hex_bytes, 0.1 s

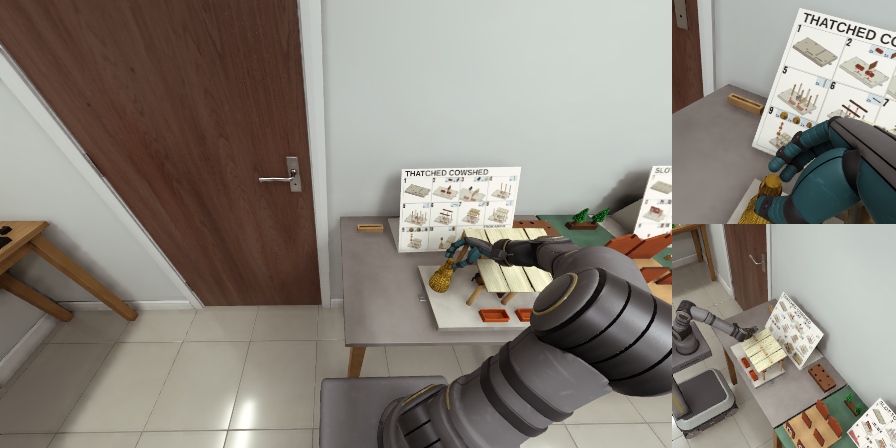R 328 514 410, -53 85 -1, -1 0 100, 23, tips 13 21 104, 20 56 105, 5 57 105. Base. Camera 663, 0 68 74, 100 0 0

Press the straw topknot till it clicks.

8527FF76D8086F97F6A80800800800800800800800800800800800800
